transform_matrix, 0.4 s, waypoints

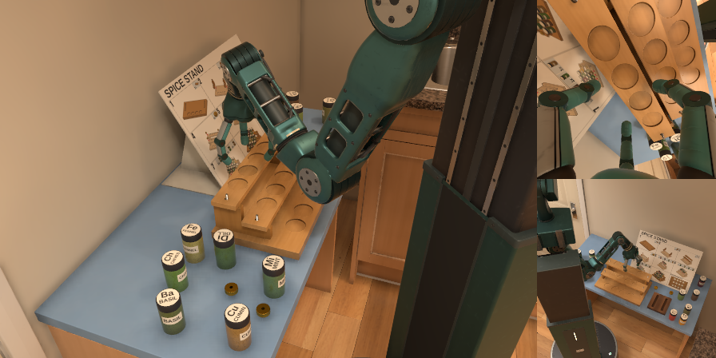R 194 -399 134, -1 1 -100, 20 98 1, 86, tips 0 -51 153, 44 26 153, -45 26 153. Base. Camera 429 467 680, -26 -78 -57, -94 33 -3
matrix: -0.980 0.201 -0.009 0.194 0.201 0.979 0.014 -0.399 0.012 0.012 -1.000 0.134; gripper: 0.086; thumb: 0.000 -0.051 0.153; index: 0.044 0.026 0.153; middle: -0.045 0.026 0.153
base: 0.000 0.000 0.000

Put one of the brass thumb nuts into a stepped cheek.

matrix: -0.979 0.201 -0.010 0.182 0.201 0.980 0.006 -0.353 0.011 0.004 -1.000 0.136; gripper: 0.053; thumb: 0.000 -0.033 0.153; index: 0.028 0.017 0.153; middle: -0.029 0.017 0.153
